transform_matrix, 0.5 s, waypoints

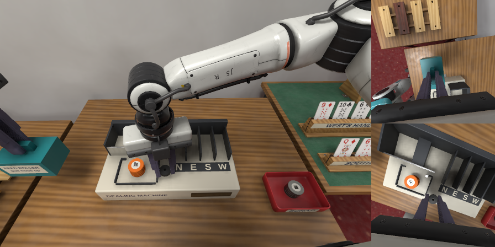R 368 -2 120, 0 0 -100, 4 -100 0, 27. L 430 302 227, 0 0 -100, 99 -17 0, 13. Base. Head -11 47. Camera 148 -15 528, 67 -13 -73, -19 -98 0
right matrix: 0.999 0.045 -0.002 0.368 0.045 -0.999 -0.003 -0.002 -0.002 0.003 -1.000 0.120; gripper: 0.027
left matrix: 0.172 0.985 0.001 0.430 0.985 -0.172 -0.004 0.302 -0.003 0.002 -1.000 0.227; gripper: 0.013
base: 0.000 0.000 0.000
head: -0.190 0.819

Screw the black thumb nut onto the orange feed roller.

right matrix: 0.772 0.636 -0.001 0.395 0.636 -0.772 -0.001 0.055 -0.001 0.000 -1.000 0.143; gripper: 0.017
left matrix: 0.172 0.985 0.001 0.430 0.985 -0.172 -0.004 0.302 -0.004 0.002 -1.000 0.227; gripper: 0.000
head: -0.192 0.819
